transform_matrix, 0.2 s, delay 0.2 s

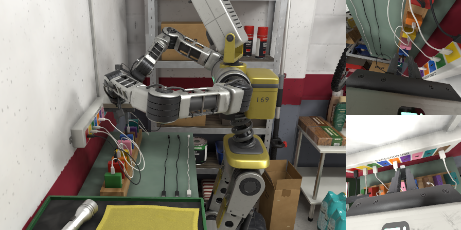R 523 -32 277, 64 2 -77, 4 -100 0, 15. L 462 97 254, 3 -47 -88, 100 5 1, 25. Base. Camera 197 1208 703, 6 -93 -35, -100 -6 0
right matrix: 0.764 0.039 0.643 0.523 0.033 -0.999 0.022 -0.032 0.644 0.004 -0.765 0.277; gripper: 0.015
left matrix: -0.039 0.999 0.026 0.462 0.883 0.046 -0.467 0.097 -0.468 0.005 -0.884 0.254; gripper: 0.025
base: 0.000 0.000 0.000

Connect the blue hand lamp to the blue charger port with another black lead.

right matrix: 0.762 0.042 0.646 0.535 0.033 -0.999 0.026 0.037 0.646 0.002 -0.763 0.248; gripper: 0.000
left matrix: -0.046 0.999 0.006 0.437 0.975 0.046 -0.215 0.174 -0.215 -0.004 -0.977 0.265
